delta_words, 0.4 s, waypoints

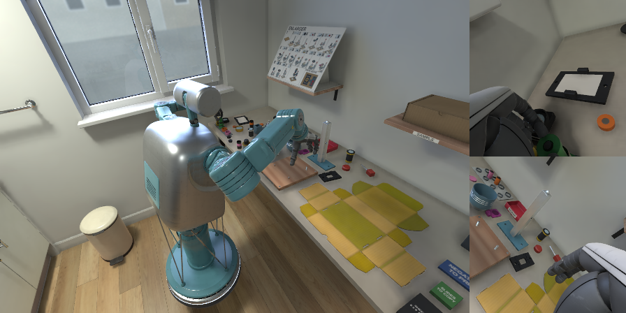R 218 499 692, 0 100 0, 80 0 60, 96, tips 15 -12 123, 21 106 124, 4 106 125. L -170 707 1538, 27 95 -12, -38 -1 -92, 13, tips 17 -27 107, 17 -66 108, 7 -45 63. Base. Camera 1541, -5 57 82, 100 9 0

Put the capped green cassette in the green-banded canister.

L down 17 close 13t500495497i501508497m500500500 B500500500
